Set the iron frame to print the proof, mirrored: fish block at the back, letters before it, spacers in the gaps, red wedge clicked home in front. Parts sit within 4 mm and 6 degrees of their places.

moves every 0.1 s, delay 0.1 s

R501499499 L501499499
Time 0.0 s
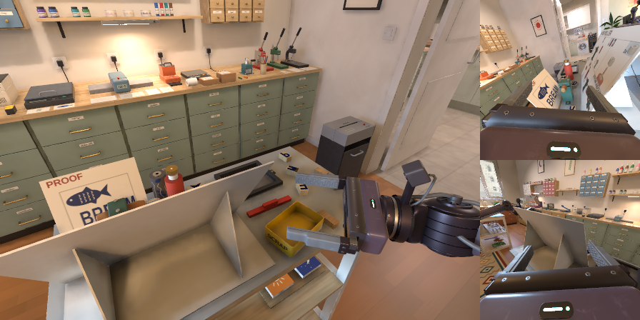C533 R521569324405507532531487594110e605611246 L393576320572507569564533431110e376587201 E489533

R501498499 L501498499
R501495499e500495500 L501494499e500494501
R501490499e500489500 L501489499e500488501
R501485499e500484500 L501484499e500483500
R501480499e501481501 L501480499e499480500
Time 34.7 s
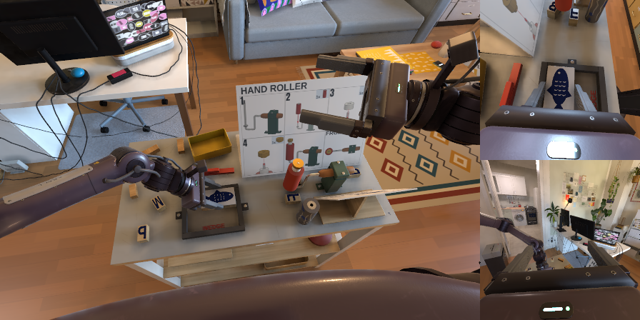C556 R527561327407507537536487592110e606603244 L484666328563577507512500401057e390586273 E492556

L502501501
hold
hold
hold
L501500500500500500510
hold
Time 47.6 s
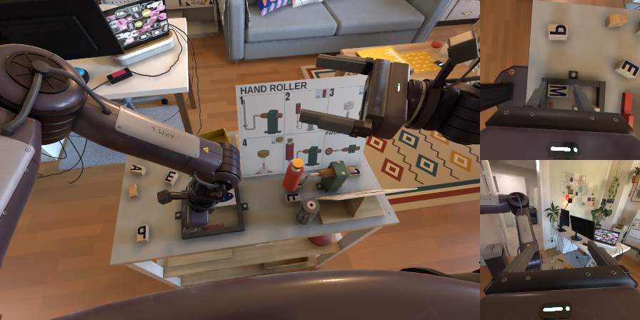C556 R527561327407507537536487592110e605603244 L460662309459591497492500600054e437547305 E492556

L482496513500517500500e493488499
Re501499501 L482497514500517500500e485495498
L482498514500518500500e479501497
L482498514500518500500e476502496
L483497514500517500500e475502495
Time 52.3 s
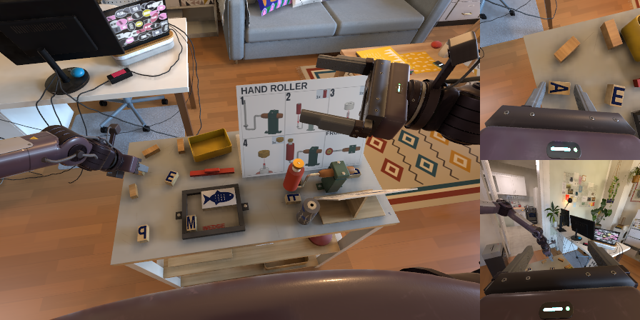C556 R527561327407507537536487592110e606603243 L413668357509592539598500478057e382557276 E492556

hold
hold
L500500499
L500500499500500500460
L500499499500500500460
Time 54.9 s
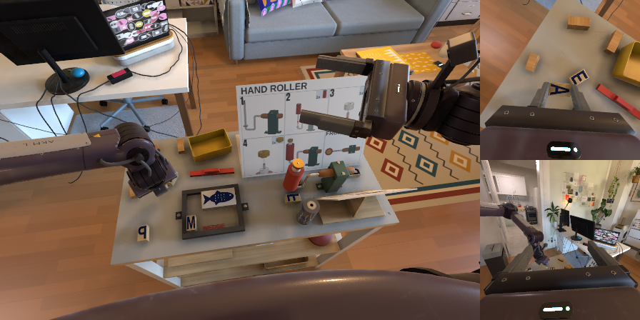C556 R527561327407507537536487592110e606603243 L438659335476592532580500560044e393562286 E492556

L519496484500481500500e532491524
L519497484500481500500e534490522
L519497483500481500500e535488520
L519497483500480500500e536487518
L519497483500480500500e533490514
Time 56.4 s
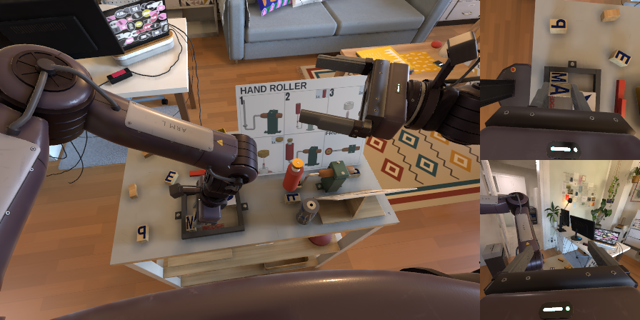C556 R527561327407507537536487592110e605604244 L468658309459591496490500599044e441548305 E492556

L500502498e508495499
Re501498500
L499499499500500500500
hold
hold
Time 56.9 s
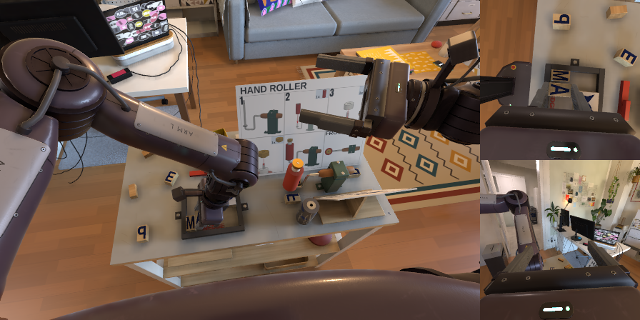C556 R527561326407507537536487592110e605603244 L469660309460591495488500599044e444546305 E492556

hold
hold
hold
L498500499
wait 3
L499504499
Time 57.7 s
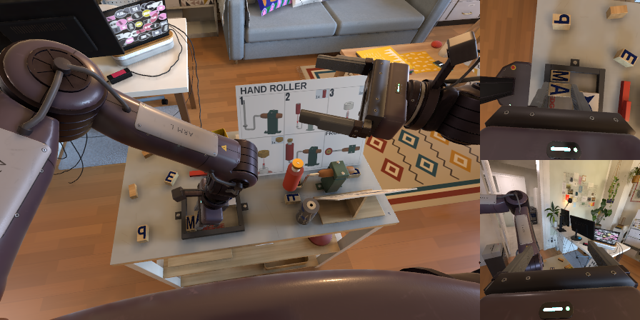C556 R527561327407507537536487592110e605603244 L469660309460591495488500599044e444546305 E492556

L499509499
L499513499
L499513499
L498510499
L498506499
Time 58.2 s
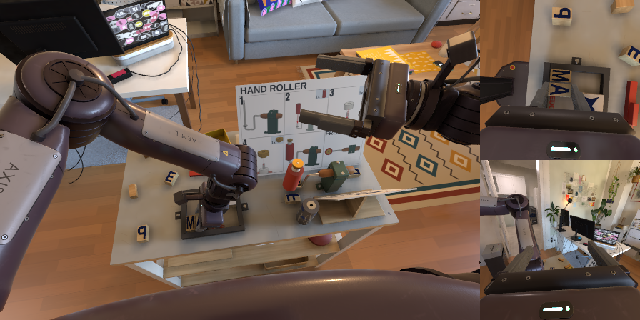C556 R527561327407507537536487592110e605603244 L469666309460591495488500599044e445550305 E492556

L497504498
hold
L498500499
hold
hold
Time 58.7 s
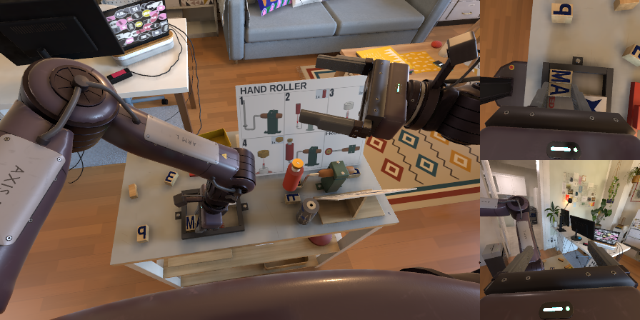C556 R527561327407507537536487592110e605603244 L468668309460591495488500599044e445551305 E492556

L498500499500500501510
hold
hold
hold
hold
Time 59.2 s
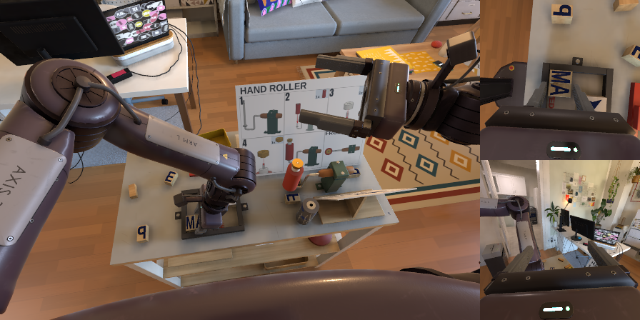C556 R527561327407507537536487592110e605603244 L468668309459591495488500599054e445552305 E492556

hold
L500494499
L499484500
L493481509500504501500
L484484525500509504500
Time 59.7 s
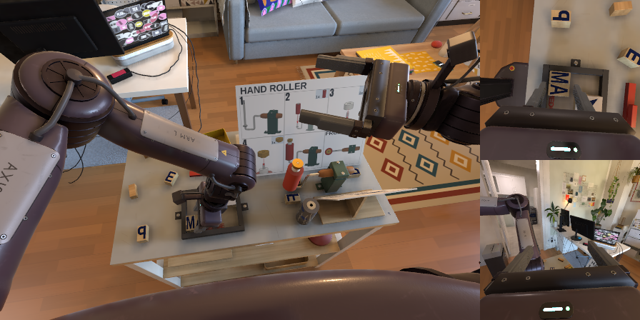C556 R527561327407507537536487592110e605603244 L467664310459591495489500599054e444550305 E492556

L477488537500513507500
L474491543500515509500e513493499
L473492544500516509500e514495499
L474491545501516508500e509499499
L474494543502515508500e502506500
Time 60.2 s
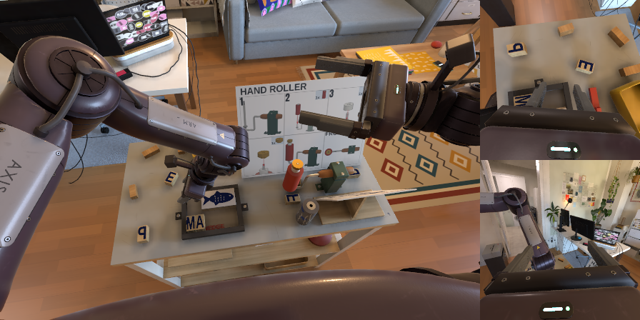C556 R527562327407507537536487592110e605604243 L455659332447584508515501599054e448545304 E492556

L476499538502513507500e496513501
L480504528502509505500e492518502
Re500500501 L486509515502505503500e491520501
L492508505e493515500
L496504500e495510500
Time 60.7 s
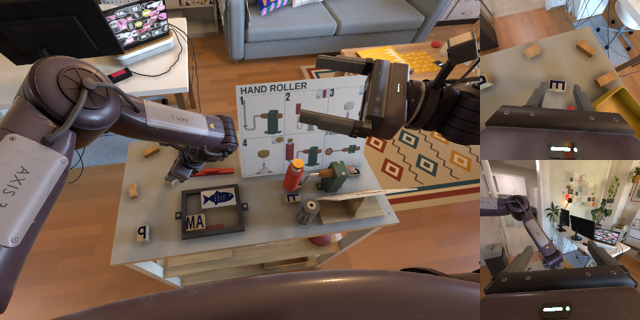C556 R527561326407507537536487592110e605604243 L445660348441578520532500595054e446551305 E492556

Le496507500
hold
L500500499
hold
hold
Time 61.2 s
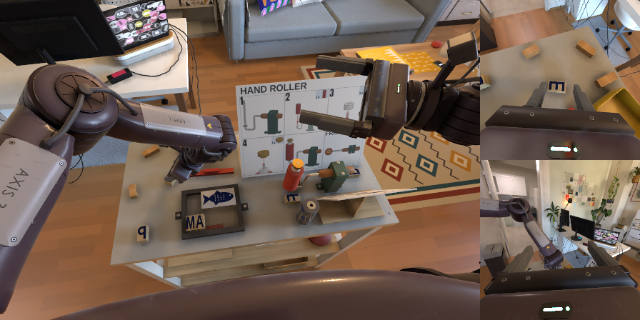C556 R527561326407507537536487592110e605604243 L445661349441578520532500595054e444554305 E492556

L496505497500501500503
L493511496500502500500
L492514497
L492513499500501499500e493514499
L494511500e493515499
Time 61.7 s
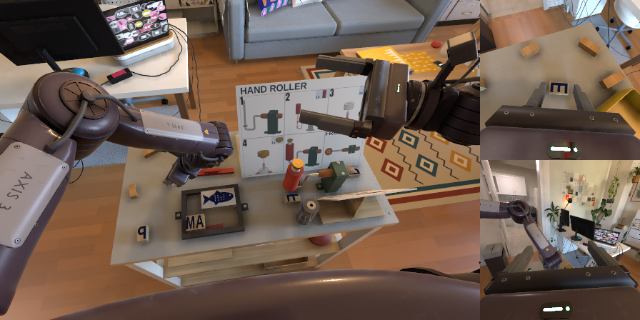C556 R527561326407507537536487592110e605604244 L442666348442578521534500594056e443556305 E492556

L495508500500500500500
hold
L499500499
hold
hold
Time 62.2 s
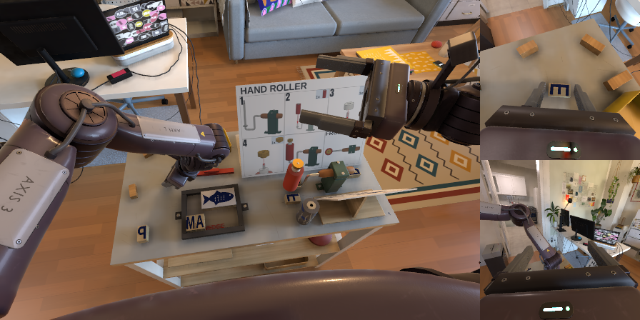C556 R527561326407507537536487592110e605604243 L441669348442579521534500594057e441560304 E492556

L499499499500500500460
L499499499500500500460
L499500499500500500460
hold
L500499498500500500460
L500499498500500500490
L500498499500500500490
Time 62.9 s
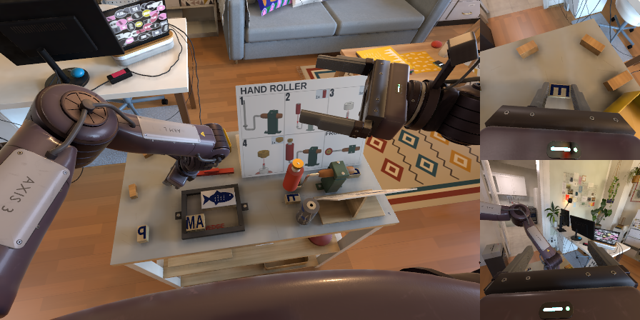C556 R527561326407507537536487592110e605604244 L441669348442578521534500594044e441560304 E492556

L503490498500501500490
L507482496501503500500
L508483494501508500500
L508489492500514500500
L508493492499517500500
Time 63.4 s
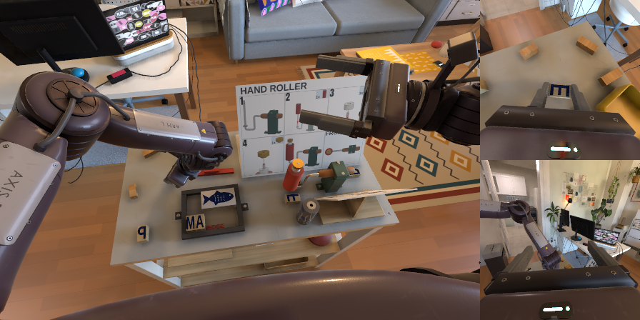C556 R527561326407507537536487592110e605604243 L444663347443578525540500591044e439555305 E492556

L507496493500518500500
L506498493500518500500e487494500
L507498492500518499500e478500498
Re501501503 L507498492500518499500e475505497
L508498493500518500500e475507495
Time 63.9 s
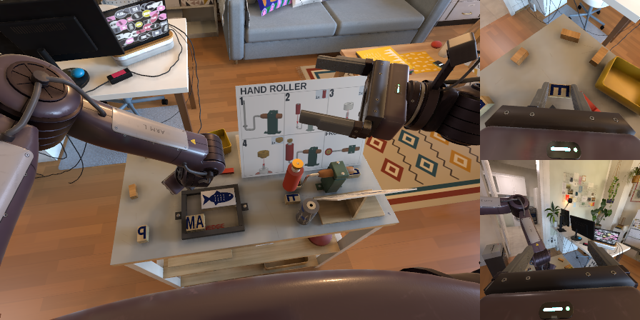C556 R527561326407507537536487592110e605604244 L448661343455579542569500573044e432550305 E492556

L508498493500518500500e475506494
L507498492500518500500e473506492
L508497492501518500500e469507492
L508498492501518499500e469505489
L508498492500518499500e471502487
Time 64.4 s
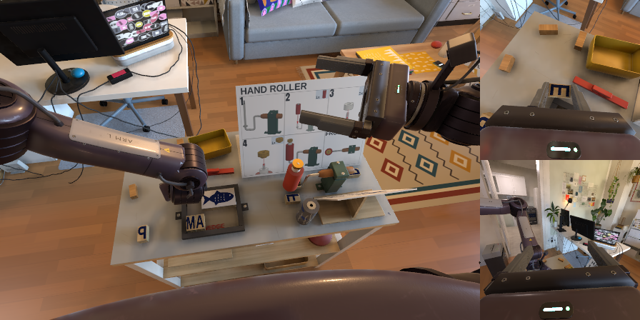C556 R527561326407507537536487592110e605604244 L453660340472579555590501544044e417554301 E492556

L508497492500518500500e472501487
L508498491500518500500e473500486
L508498491500518499500e474496485
L509497491500518499500e477494486
L509497490500519500500e479495486
